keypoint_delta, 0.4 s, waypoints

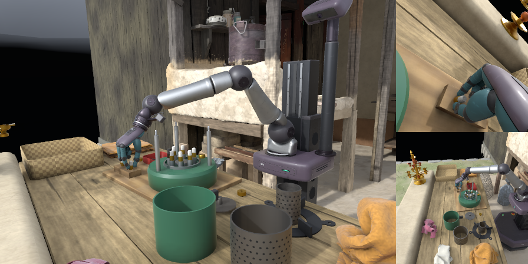R -255 293 946, -1 100 0, -78 0 -63, 4, tips 15 32 125, 16 58 126, 6 43 74, -10 40 65, -21 39 59. Base. Camera 347, -1 19 98, 100 4 0

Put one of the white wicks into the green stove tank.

R500490500497500498504500504t500509498i501491497m501500495r500500496l501501496 B500500500
